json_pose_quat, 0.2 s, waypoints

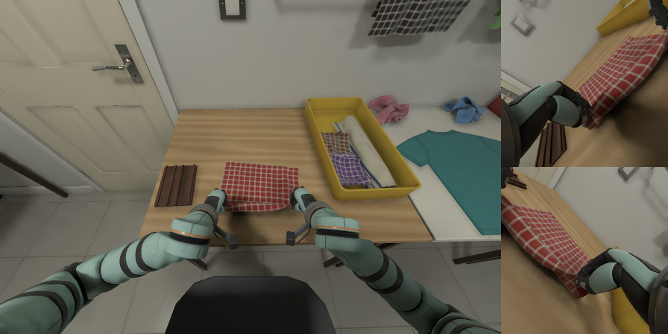R 373 -131 48, 20 6 -98, 97 9 21, 0, tips 15 38 103, 18 47 105, 4 42 103. L 366 81 50, 21 -6 -98, -97 9 -21, 0, tips 11 -41 101, 18 -47 105, 3 -46 104. Base. Head 0 46. Camera 141 0 550, 59 0 -80, 0 -100 0
{"right": {"position": [0.373, -0.131, 0.048], "rotation": [0.057, 0.668, 0.737, 0.090], "gripper": 0.000, "thumb": [0.015, 0.038, 0.103], "index": [0.018, 0.047, 0.105], "middle": [0.004, 0.042, 0.103]}, "left": {"position": [0.366, 0.081, 0.050], "rotation": [0.059, -0.668, 0.736, -0.091], "gripper": 0.000, "thumb": [0.011, -0.041, 0.101], "index": [0.018, -0.047, 0.105], "middle": [0.003, -0.046, 0.104]}, "base": [0.000, 0.000, 0.000], "head": [-0.001, 0.799]}

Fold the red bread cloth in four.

{"right": {"position": [0.375, -0.131, 0.051], "rotation": [0.058, 0.668, 0.736, 0.091], "thumb": [0.017, 0.065, 0.086], "index": [0.016, 0.025, 0.094], "middle": [0.004, 0.035, 0.099]}, "left": {"position": [0.369, 0.081, 0.053], "thumb": [0.017, -0.064, 0.087], "index": [0.017, -0.025, 0.094], "middle": [0.004, -0.037, 0.100]}}
